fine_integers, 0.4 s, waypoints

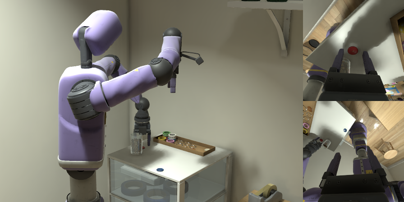R 322 63 353, 0 0 -100, 0 -100 0, 68. L 235 380 24, 0 0 -100, 100 1 0, 48. Camera 133 -1404 696, 8 96 -26, 100 -8 0
32172,6251,35295,31385,29,-23,6800,23532,37970,2362,-22119,-22305,98,4800

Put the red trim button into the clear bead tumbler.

32166,6238,35292,31396,29,-10,6800,23615,37693,1228,-22118,-22296,100,4800
